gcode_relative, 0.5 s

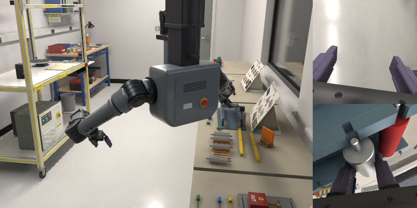R 444 -815 917, -30 -64 -71, 70 -65 29, 35. L 529 214 816, 19 -50 -85, -80 -58 16, 94. Base. Camera -1120 874 1657, 80 -51 -31, -54 -84 0

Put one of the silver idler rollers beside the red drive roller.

T1 G91 G1 X0.0 Y0.0 Z-18.8 A0.0 B0.0 C0.0 S0.5
